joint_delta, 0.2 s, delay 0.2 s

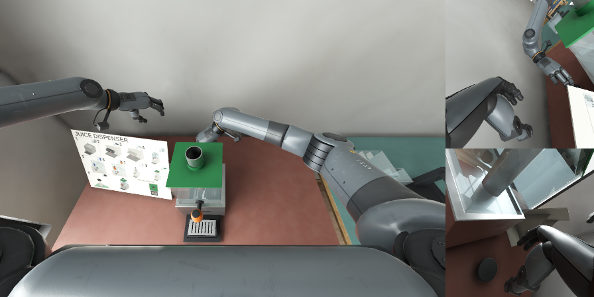R joints 58 23 -67 71 99 -54 -80, 557 85 130, 19 17 -97, -47 88 6, 74, tips 17 1 123, 28 92 125, 6 92 125, -13 40 66. L joints 68 96 -79 114 125 -24 -55, 580 281 321, 33 -6 -94, -45 87 -22, 55, tips 17 -11 124, 27 -82 125, 6 -83 125, -13 -40 66. Torso joints 743. Base. Head 0 55. Camera 122 0 747, 57 0 -82, 0 -100 0

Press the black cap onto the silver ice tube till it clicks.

R493405501334508470325499t500500500i500500500m500501500r500500500 L500500500501499501501501t500500500i500499500m500500500r500500500 B500500500
